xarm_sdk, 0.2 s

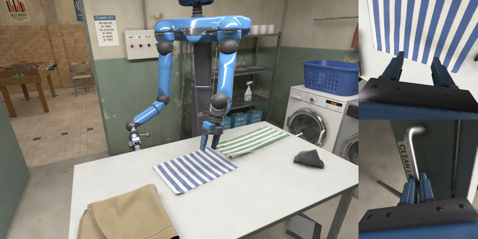R 529 -220 760, 53 52 -67, 47 47 74, 12. L 612 233 967, 21 -16 -97, -77 58 -26, 60. Base. Camera 1454 433 1476, -85 -35 -39, -37 93 -3
right.set_servo_cartesian([528.9, -220.1, 759.6, 131.9, 0.0, 134.7])
right.set_gripper_position(107)
left.set_servo_cartesian([612.5, 233.0, 967.0, -165.0, 0.1, -127.2])
left.set_gripper_position(542)
base.move(0.0, 0.0, 0.0)

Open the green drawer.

right.set_servo_cartesian([519.4, -229.5, 758.3, 132.0, 0.0, 134.6])
right.set_gripper_position(2)
left.set_servo_cartesian([612.3, 232.4, 967.4, -165.1, 0.1, -127.2])
base.move(0.1, -0.2, 0.0)
